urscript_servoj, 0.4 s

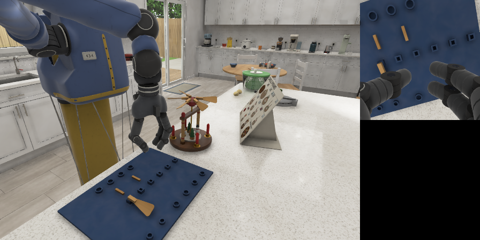R joints 118 29 -126 97 -66 24 74, 811 -192 176, -4 3 -100, 18 98 2, 24, tips 0 -24 177, 15 22 178, -15 22 178. Torso joints 777. Base. Camera 1274 -556 530, -62 67 -42, 73 68 0
servoj([2.0521, 0.5135, -2.2034, 1.6849, -1.1435, 0.4154, 1.2981])
rq_move(215)
set_thumb([0.000, -0.024, 0.177])
set_index([0.015, 0.022, 0.178])
set_middle([-0.015, 0.022, 0.178])
set_torso([0.777])
set_base([0.000, 0.000, 0.0000])

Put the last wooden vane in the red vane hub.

servoj([1.9784, 0.5733, -2.2265, 1.5915, -1.1579, 0.3786, 0.8515])
set_thumb([0.000, -0.024, 0.176])
set_index([0.015, 0.023, 0.178])
set_middle([-0.015, 0.023, 0.178])
set_base([0.000, 0.000, -0.0001])
